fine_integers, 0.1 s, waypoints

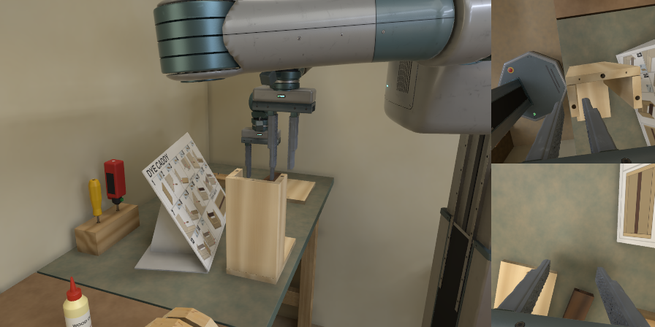R 433 -412 110, 0 0 -100, 98 -19 0, 72. L 371 21 292, 0 0 -100, 96 -27 0, 30. Base. Camera 395 825 538, 7 -95 -30, -100 -7 0
43306,-41169,10996,24231,19992,32,7235,37146,2092,29193,25049,18946,-48,2969,0,0,0

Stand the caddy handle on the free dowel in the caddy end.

44748,-50377,9226,24979,19057,4,7235,37205,2058,29181,25017,19002,-48,3023,-4,-2,2
